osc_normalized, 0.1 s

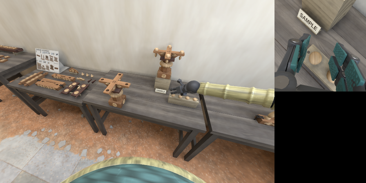R 847 -209 127, 62 26 -74, 39 -92 0, 50. Base. Head 9 43. Camera 132 13 735, 73 12 -68, 16 -99 0

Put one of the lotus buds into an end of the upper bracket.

[0.006, 0.002, -0.029, 0.000, 0.000, 0.000, 0.11, 0.000, 0.000, 0.000, 0.000, 0.000]
